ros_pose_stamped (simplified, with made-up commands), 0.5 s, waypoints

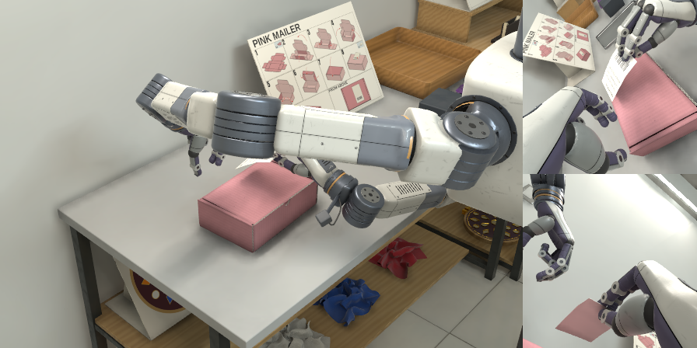R 511 115 166, 97 -1 -25, 25 0 97, 0, tips 15 39 124, 24 50 125, 6 52 125, -10 43 56, -22 42 51. L 595 249 173, 2 0 -100, -2 100 0, 40, tips 15 -19 124, 23 -74 125, 6 -74 125, -10 -40 67, -21 -39 60. Base. Camera -285 1171 967, 52 -66 -54, -78 -62 0
right_pose: {position: {x: 0.5107, y: 0.1153, z: 0.1661}, orientation: {x: 0.563, y: 0.557, z: 0.431, w: 0.434}}
right_gripper: {position: 0.0000}
right_thumb: {thumb_x: 0.0154, thumb_y: 0.0392, thumb_z: 0.1242}
right_index: {index_x: 0.0243, index_y: 0.0495, index_z: 0.1255}
right_middle: {middle_x: 0.0064, middle_y: 0.0518, middle_z: 0.1255}
right_ring: {ring_x: -0.0099, ring_y: 0.0431, ring_z: 0.0558}
right_little: {little_x: -0.0220, little_y: 0.0419, little_z: 0.0511}
left_pose: {position: {x: 0.5952, y: 0.2487, z: 0.1731}, orientation: {x: -0.010, y: 1.000, z: -0.002, w: 0.008}}
left_gripper: {position: 0.0398}
left_thumb: {thumb_x: 0.0149, thumb_y: -0.0192, thumb_z: 0.1245}
left_index: {index_x: 0.0235, index_y: -0.0739, index_z: 0.1253}
left_middle: {middle_x: 0.0061, middle_y: -0.0741, middle_z: 0.1253}
left_ring: {ring_x: -0.0099, ring_y: -0.0402, ring_z: 0.0666}
left_little: {little_x: -0.0214, little_y: -0.0390, little_z: 0.0600}
base: {forward: 0.0000, left: 0.0000, turn_left: 0.000}

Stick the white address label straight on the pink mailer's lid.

right_pose: {position: {x: 0.5126, y: 0.1193, z: 0.1481}, orientation: {x: 0.561, y: 0.562, z: 0.430, w: 0.429}}
right_thumb: {thumb_x: 0.0163, thumb_y: 0.0470, thumb_z: 0.1218}
right_index: {index_x: 0.0223, index_y: 0.0451, index_z: 0.1237}
right_middle: {middle_x: 0.0060, middle_y: 0.0483, middle_z: 0.1239}
right_ring: {ring_x: -0.0099, ring_y: 0.0433, ring_z: 0.0555}
right_little: {little_x: -0.0216, little_y: 0.0419, little_z: 0.0512}
left_pose: {position: {x: 0.5936, y: 0.2475, z: 0.1731}, orientation: {x: -0.010, y: 1.000, z: -0.002, w: 0.008}}
left_gripper: {position: 0.0392}
left_thumb: {thumb_x: 0.0148, thumb_y: -0.0192, thumb_z: 0.1245}
left_index: {index_x: 0.0235, index_y: -0.0741, index_z: 0.1253}
left_middle: {middle_x: 0.0068, middle_y: -0.0742, middle_z: 0.1252}
left_ring: {ring_x: -0.0099, ring_y: -0.0402, ring_z: 0.0667}
left_little: {little_x: -0.0207, little_y: -0.0393, little_z: 0.0594}
base: {forward: -0.0001, left: -0.0003, turn_left: 0.000}
